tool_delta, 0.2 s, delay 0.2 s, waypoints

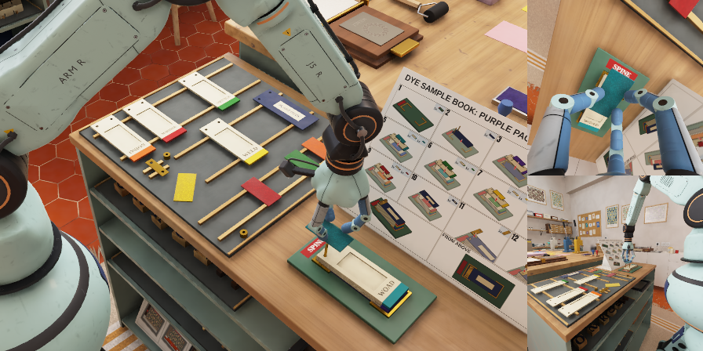R 147 789 691, 0 100 1, 69 0 72, 31, tips 0 -26 147, 18 14 146, -17 14 146. Base. Camera 880, 2 70 72, 100 -3 0

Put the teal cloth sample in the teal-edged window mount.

R432509519498500499486t500510497i495494497m505494497 B500500500
